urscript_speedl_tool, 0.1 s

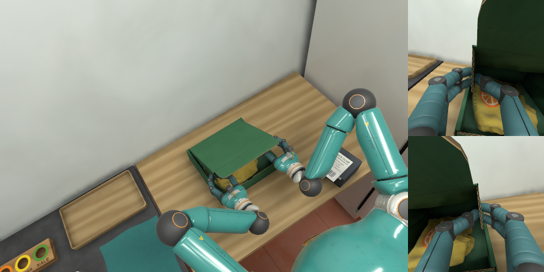R 91 1035 626, -50 16 85, 87 10 49, 0, tips 0 0 143, 12 14 146, -12 16 145. L -108 1036 501, -57 15 81, 81 -7 59, 0, tips 0 3 143, 12 -12 145, -12 -13 145. Base. Camera 1189, -12 83 54, 99 15 0

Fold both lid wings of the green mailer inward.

speedl(in_tool([0.000, 0.000, 0.000, 0.00, 0.00, 0.00]), a=5) # right
rq_move(255) # right
set_thumb([0.000, -0.060, 0.030]) # right
set_index([0.000, 0.050, 0.020]) # right
set_middle([0.000, 0.030, 0.020]) # right
speedl(in_tool([0.000, 0.000, 0.000, 0.00, 0.00, 0.00]), a=5) # left
rq_move(255) # left
set_thumb([0.000, 0.060, 0.020]) # left
set_index([0.000, -0.060, 0.020]) # left
set_middle([0.000, -0.010, 0.010]) # left
set_base([0.000, 0.000, 0.00])
